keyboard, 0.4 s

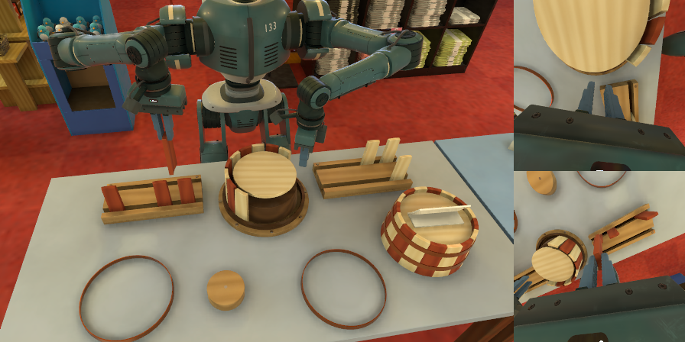R -203 527 653, 0 100 1, -99 0 10, 10. L 137 666 724, 0 100 0, 28 0 96, 19. Base. Camera 830, 1 70 71, 100 -1 0

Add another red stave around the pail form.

R> d124 f1 s37 q47 x10 L> d106 w60 q12
